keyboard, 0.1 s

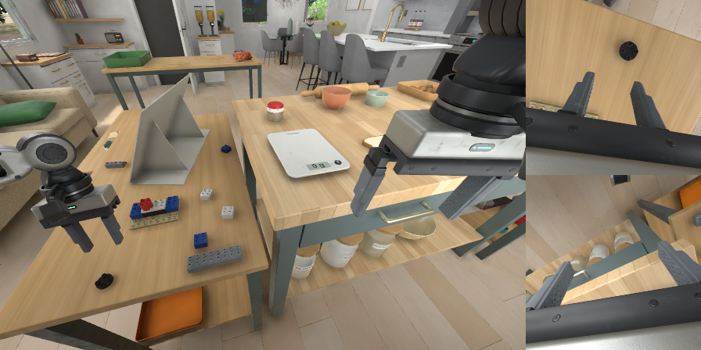R 187 193 161, 0 100 0, -100 0 3, 110. L -352 380 220, 8 96 -25, -95 0 -31, 48. Base. Camera 462, 0 65 76, 100 0 0

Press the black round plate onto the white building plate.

L> a1 f4 s13 i2 e8
